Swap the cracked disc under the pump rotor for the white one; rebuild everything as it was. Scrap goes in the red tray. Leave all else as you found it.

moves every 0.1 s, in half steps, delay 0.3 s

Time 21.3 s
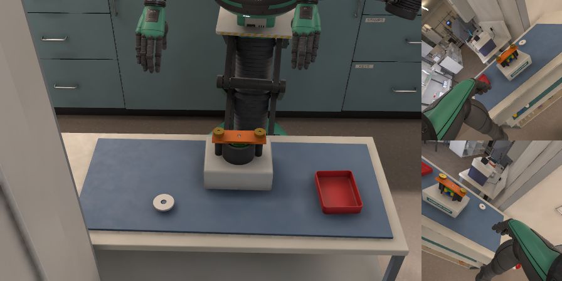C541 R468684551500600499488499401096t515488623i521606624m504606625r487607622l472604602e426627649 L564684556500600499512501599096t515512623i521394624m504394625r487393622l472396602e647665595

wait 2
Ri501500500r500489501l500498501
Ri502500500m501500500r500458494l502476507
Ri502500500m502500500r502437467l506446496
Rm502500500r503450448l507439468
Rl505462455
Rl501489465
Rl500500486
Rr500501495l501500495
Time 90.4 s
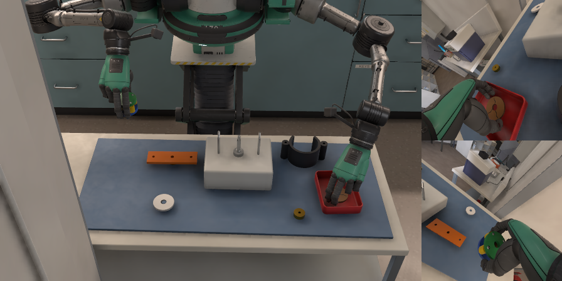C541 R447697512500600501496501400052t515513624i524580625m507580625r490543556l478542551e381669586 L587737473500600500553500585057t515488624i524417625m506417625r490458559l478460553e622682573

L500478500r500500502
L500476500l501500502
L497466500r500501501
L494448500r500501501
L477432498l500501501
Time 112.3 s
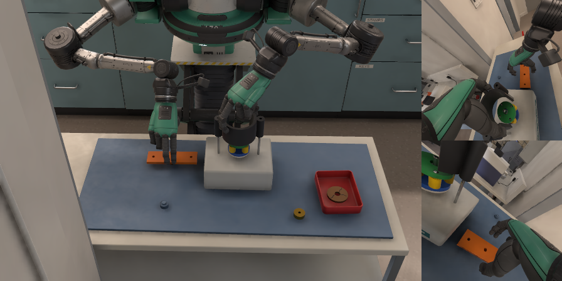C541 R475730504500600497495497400066t515506624i523587625m507587625r490540566l478540559e398685564 L522694495500600499582500558082t516502625i524405626m506405626r490457556l478459551e607675553

R497520500500498500500 L500520500
R497528500500496500500i500495500m500495500 L499532501
R497526500t500500499i500499500m500499500 L500536500
R499518501t500505500i500497500m500497500r500500499 L500540503
Rt500501500i500499500m500498500r500500501 L501536501
Rt500504500i500498500r500501500 L499536501
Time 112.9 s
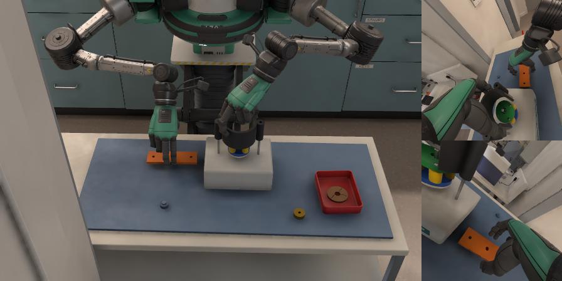C541 R475733504500600497496497400057t515511624i523582625m506582625r490540566l478540559e398686565 L522698494500600499582500558082t515503625i524406626m506406626r490457556l478459551e608676554

Rt499500500i501500500r500500501 L499534501
Rt499500500 L500530500
Rt500499500 L500520500
L500510500
Ri499500500
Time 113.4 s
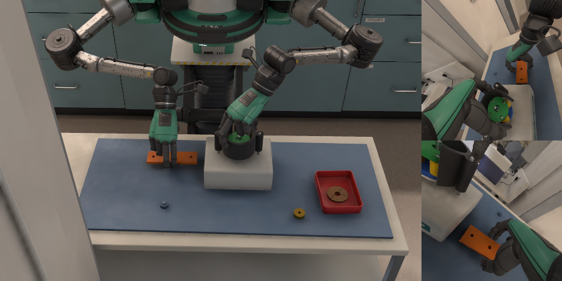C541 R475736504500600497497497400051t515514624i524580625m506580625r490540566l478540559e397687565 L522708495500600499582500558082t515502625i524406626m506406626r490457556l478459551e608680556

hold
hold
Rt500506500i500494500m500495500 L499500501t500493501i499503500m500503500
Rt500510500i500490500 Lt500501500i500501500m500501500
Rt500505500i500495500m500495500 Li500499500m500499500
Rt500499500m500495500 L500498500t500501500i500498500m500498500
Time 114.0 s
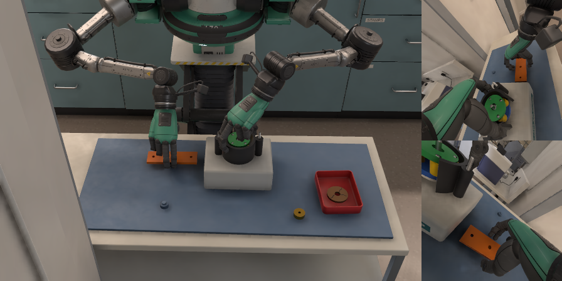C541 R475736504500600497497497400052t515513624i523580625m506580625r490540567l478540559e397687565 L522711494500600499582500558082t516503625i524406626m506406626r490457556l478459551e609681556

Rt500502500i500498500m500499500r500500499 Lt500501500i500497500m500497500
Rt501509499i500495499m500497499r500500498l501500499 Lt500502500i500497500m500497500
Rt501515497i499493498m500496498r500500497l501500497 Lt500505499i500495500m500494500r500501504l500500502
Rt501515497i499493499m500494498r500500497 Li500496500l500501503
Rt501515497i499492499m500493498r500500497l501500497 Lt500502500i500497500m500496500r500502507l501502506
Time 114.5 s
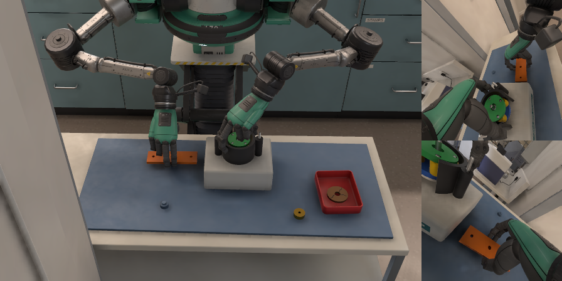C541 R475736504500600497497497400043t515517624i524574626m506574626r490540566l478540559e397687565 L522711494500600499582500558087t515505624i524403626m506403626r490457556l478459551e609681557

Rr500500497 Ll500501504
Rr500500497l500500498 L501492501r500499503
R500498500r500500497l500500498 L500478500r500500502l500500502
R500494500 L500462500r500500502
R500492500r500501497l500501498 L500446500r500501502
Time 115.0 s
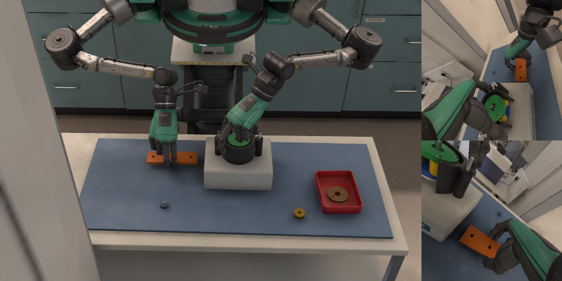C541 R475736504500600497497497400039t515520624i524574625m507574625r490540562l479540555e397687565 L522711494500600499582500558096t515510624i524399626m506397626r490459563l478460556e609681556

R500488500 L515444484500494500500l501500501
R500482500 L540458458500484500500l501500501e506474497
R500468500r500501499l500501499 L561476436500476500500
R501448499 L569490428500472500500l500500501
R501426499e500468489 L571496426500472500500
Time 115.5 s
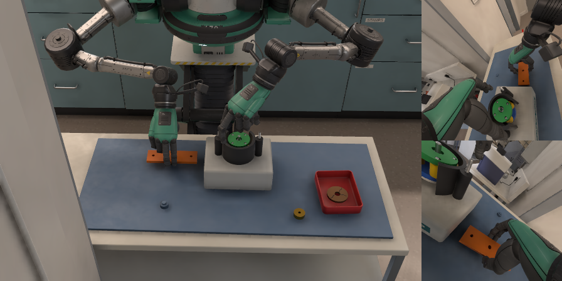C541 R475734504500600497497497400039t515520624i524574625m507574625r490540558l479541552e397687565 L523701493500600499581500559096t515509624i524399626m506397626r490459565l478461558e608678555

R501408499r499501499e505462483 L571498426500472500500
R508400497e512462476 L568502426500474500500
R523400497e525466466 L566514428499474499500
R541408492501502501500e543468452 L565530432499472499500
R561422486e561470442 L560548438499472499500
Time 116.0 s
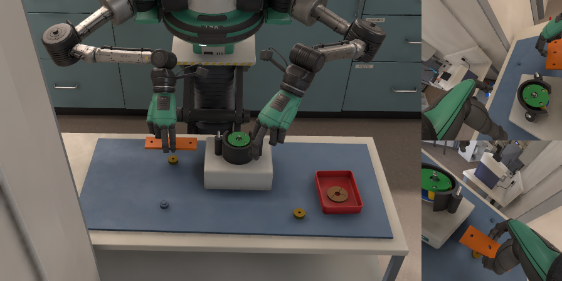C541 R475719503500600497497497400039t515520624i524574625m507574625r490541557l478541552e397681563 L541697475500600500564500577096t515509624i524399626m506397626r490459566l479461559e609674555

R580442483e575476439 L548568449499474499500
R593464481e585482443 L535586464499474499500
R599482481e589486450 L521594478497472500500
R601496481e592490458 L511600491500472500500
R601506481497502500500e594494465 L503586500500476500500
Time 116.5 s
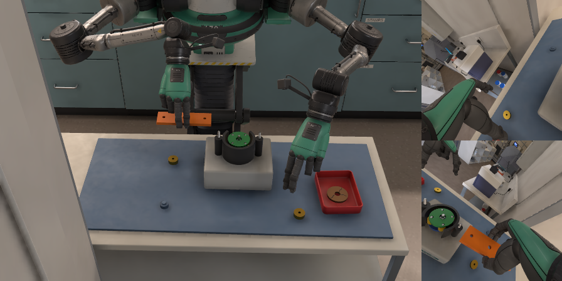C541 R488697501500600498496498400039t515520624i524574625m507574625r490542556l478542551e410673550 L557707459500600500544500590096t515509624i524399626m506397626r490459566l479461559e606676553

R599514481e591496474 L499558501499482499500
R579520484 L497532503499490499500
R549522489 L499514501500496500500
R523520497
R506512500
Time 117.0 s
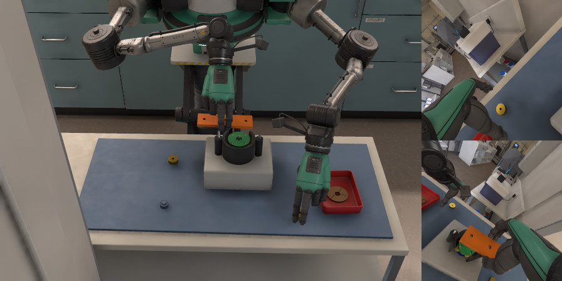C541 R514697496500600498495498400039t515520624i524574625m507574625r490542556l478542551e435670540 L560729455500600500523500597096t515509624i524399626m506397626r490459566l479461559e605683554

R500504500
hold
L500500500
hold
hold
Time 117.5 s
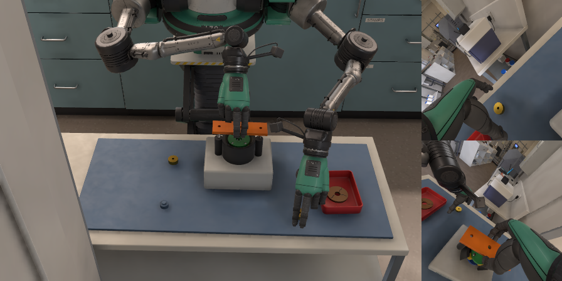C541 R521701494500600497495497400039t515520624i524574625m507574625r490542556l478542551e441672539 L560731455500600500521500598096t515509624i524399626m506397626r490459566l479461559e605684554

R499500501500500497500 L500502500t500493501i500502500m500504500
L500506500t500487501i500508500m500510500
R497502503500502494500 L500510500t500487500i500508499m500511499
R497502503500502494500 L500510500t500491499m500511499
R499504501 L500510500t499491500i500506499m500512500
R500504500 L500510500t499488500i500511500m500512500
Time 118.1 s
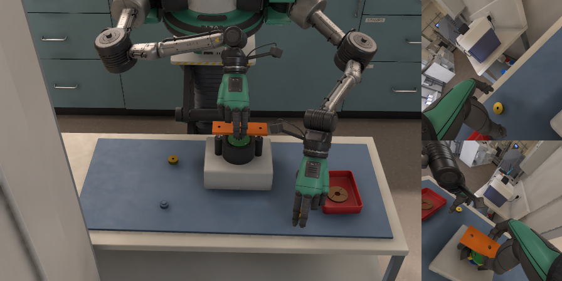C541 R521701494502600497495497400039t515520624i524574625m507574625r490542556l478542551e441672539 L560732455500600500521500598080t516500625i524406627m506404626r490459566l479461559e605684554

R500504500 L500512500t500488500i500512500m500512500
R500504500 L500512500t500491500i500511500m500507500
R500506500 L500510500t500498500i500505500m500505500
R499506501 L500510500t500498500i500505500m500504500
R499506501 L501510501i500502500m500502500
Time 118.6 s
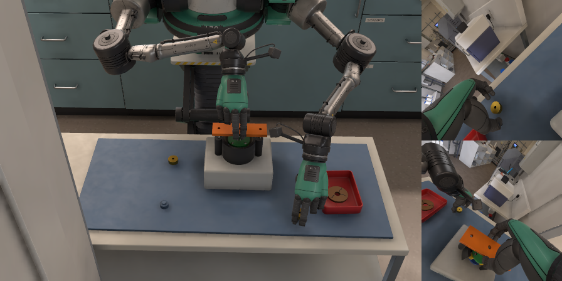C541 R521702495504600497494497400039t515520624i524574625m507574625r490542556l478542551e439673540 L560736455500600500521500598047t515483625i524420626m506422625r490459566l479461559e604686554

R500506500 Lt501493499i500504499m500503499r500500499l500500499
R500508500 Lt500498500i500502500m500501500r500500501l500501500
R501510501 Lt500501500i500501500
R499510501 Lt500502500r500500501
R499508501 Lm500499500
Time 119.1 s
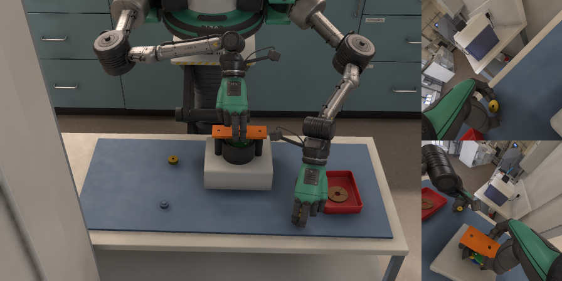C541 R521704494504600497494497400039t515520624i524574625m507574625r490542556l478542551e439674540 L560738455500600500521500598036t515478624i524427625m506427625r490459565l478461559e604687554

R500508500
R501510501
R501510501 L500500500
R500508500
R500508500
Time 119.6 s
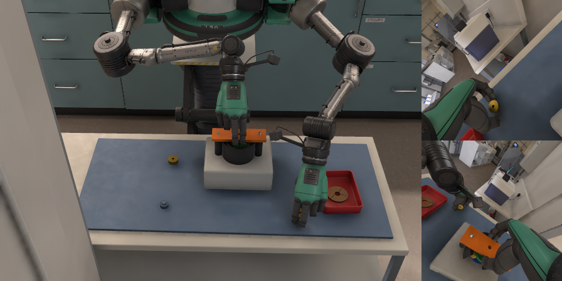C541 R521707495504600497494497400039t515520624i524574625m507574625r490542556l478542551e439676540 L560738455500600500521500598038t515479624i524427625m506426625r490460566l478461559e604687554

hold
hold
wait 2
R500500500500500500500
hold
hold
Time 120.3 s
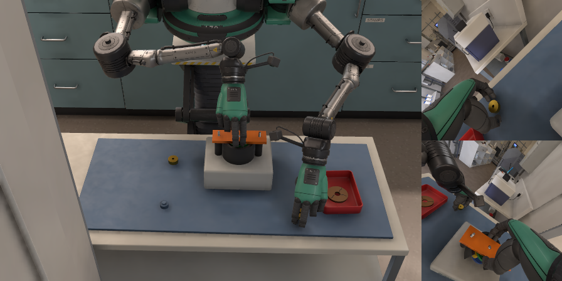C541 R521708495504600497494497400039t515519624i524573625m507574625r490542556l478542551e439676540 L560738455500600500521500598038t515479624i524427625m506426625r490460566l478461559e604687554

hold
hold
R500498500
Ri500491498m499494499r500501499l500500499
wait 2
Rt501510499i499495499m500496499 Lt500497500i500504500m500503500
R500500500t500502500i500499500m500499500 Lt500491500i500509500m500509500
Rt500499500i500501500m500501500 Lt500489500i500511500m500511500
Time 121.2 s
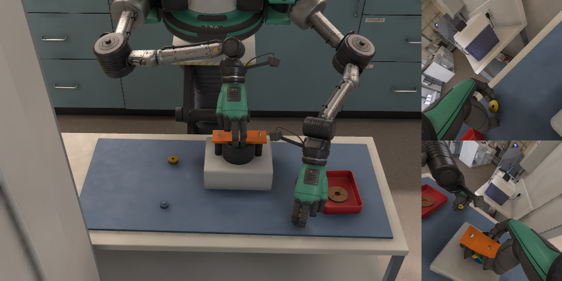C541 R521708494504600497494497400039t515519624i524573625m506574625r490543556l478542551e439676540 L560738455500600500521500598038t515479624i524427625m506426625r490460566l478461559e604687554

Rt500499500i500502500m500502500 Lt500497500i500501500m500501500r500500499l501499500
Rt500499500i500502500m500502500 Lt500494498i499502499m500501499r500500498l501499498
Rt500499500i500502500m500502500 Lt501489497i499504498m500503498r500500497
R499496501t500499500i500501500 Lt501488497i499507498m500505498r500500497l501500497
R499488501t500499500 L499498501t501488497i499508498m500506498r500500497
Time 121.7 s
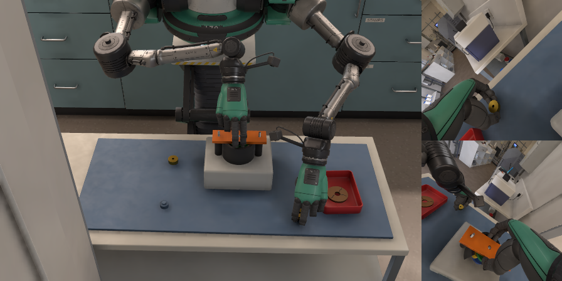C541 R521708494504600497494497400043t515517624i524575625m506576625r490543556l478542551e439676540 L560738455500600500521500598025t515473625i524434626m506433625r490460566l479461559e604687554

R499476501i500501500r500499502l500500501 L499494501m500506498r500500497l500500498
R501466501r500499504l501497503 L500492500r500500497l500500498
R492460503l501498505 L500488500r500500497l500500498
R461466509501496501500r500499506l501499503 L500484500r500500497l500499498
R427474516501494501500l500501504 L500474500500498500500
